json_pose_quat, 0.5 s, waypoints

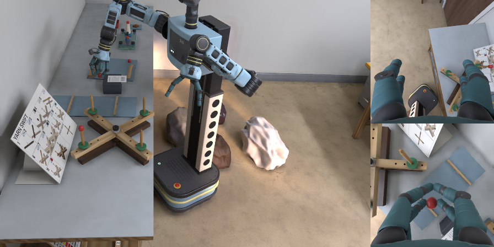R 518 -170 242, 39 12 -91, 31 -95 0, 0, tips 19 -4 130, 19 9 130, -19 16 131, -19 -19 131. L 402 471 435, 42 24 -88, 73 -67 16, 112, tips 19 66 131, 19 -66 131, -19 -66 131, -19 66 131. Base. Camera 1077 1394 1196, -47 -63 -61, -83 55 7
{"right": {"position": [0.518, -0.170, 0.242], "rotation": [0.031, -0.966, -0.154, -0.207], "gripper": 0.000, "thumb": [0.019, -0.004, 0.130], "index": [0.019, 0.009, 0.130], "middle": [-0.019, 0.016, 0.131], "ring": [-0.019, -0.019, 0.131]}, "left": {"position": [0.402, 0.471, 0.435], "rotation": [0.023, -0.878, -0.409, -0.248], "gripper": 0.112, "thumb": [0.019, 0.066, 0.131], "index": [0.019, -0.066, 0.131], "middle": [-0.019, -0.066, 0.131], "ring": [-0.019, 0.066, 0.131]}, "base": [0.000, 0.000, 0.000]}

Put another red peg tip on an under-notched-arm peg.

{"right": {"position": [0.571, -0.085, 0.249], "rotation": [0.034, -0.963, -0.164, -0.212], "thumb": [0.019, -0.002, 0.129], "index": [0.019, 0.005, 0.129], "middle": [-0.019, 0.011, 0.129], "ring": [-0.019, -0.013, 0.129]}, "left": {"position": [0.402, 0.472, 0.435]}}
